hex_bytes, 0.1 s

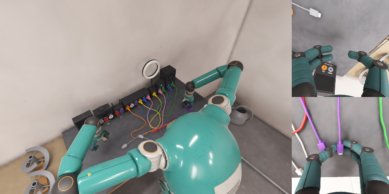R 284 975 830, 6 99 12, -67 -5 74, 14, tips 0 -16 146, 12 15 147, -12 15 147. L -324 849 440, -11 99 5, -52 -1 -86, 34, tips 0 26 129, 12 -25 131, -12 -25 131. Base. Camera 994, -4 72 69, 100 6 0

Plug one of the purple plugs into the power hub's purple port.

800800800800800800FFF8008987B68007867D08007857D0800800800800800800BA8800800800800800800800800800800800800
